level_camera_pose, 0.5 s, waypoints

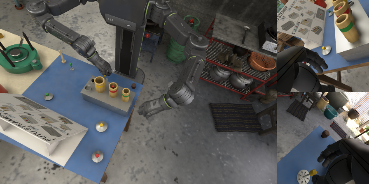R -96 728 567, 0 100 0, 95 0 -31, 25, tips 13 21 104, 20 59 105, 5 58 105, -8 33 55, -18 33 50. L 132 653 299, 0 100 0, 99 0 12, 32, tips 13 -17 105, 20 -62 105, 5 -62 105, -8 -34 56, -18 -33 50. Base. Camera 805, 12 84 52, 99 -14 0
R476682392500600500595500469025t500500500i500500500m500500500r500500500l500500500 L533663325500600500599500512032t500500500i500500500m500500500r500500500l500500500 B500500500

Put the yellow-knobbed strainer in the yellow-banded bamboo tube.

R476688392500600500595500469017t500503500i500495499m500496500l501500501
